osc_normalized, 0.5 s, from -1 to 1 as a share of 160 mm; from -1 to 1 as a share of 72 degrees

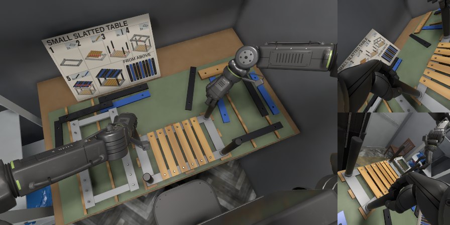R 442 -179 199, 0 -2 -100, -29 96 -2, 18, tips 13 22 104, 20 52 105, 5 53 105, -8 34 52, -17 33 47. L 444 139 199, -2 1 -100, -93 37 2, 17, tips 13 -23 104, 21 -52 105, 5 -53 105, -8 -34 52, -17 -33 47. Base. Camera 211 103 847, 35 -15 -92, -35 -94 2

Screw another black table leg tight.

[0.011, -0.004, 0.000, 0.005, 0.003, -0.503, 0.94, 0.001, 0.019, -0.009, -0.004, -0.012, -0.001, -0.003, -0.017, -0.011, 0.001, -0.001, -0.014, -0.004, 0.003, -0.014, -0.002, -0.005, 0.002, 0.000, -0.001, -0.495, 0.93, 0.000, 0.000, 0.000, 0.000, 0.000, 0.000, 0.000, 0.000, 0.000, 0.001, 0.001, -0.009, -0.003, -0.007, -0.015, 0.000, 0.000, 0.000]
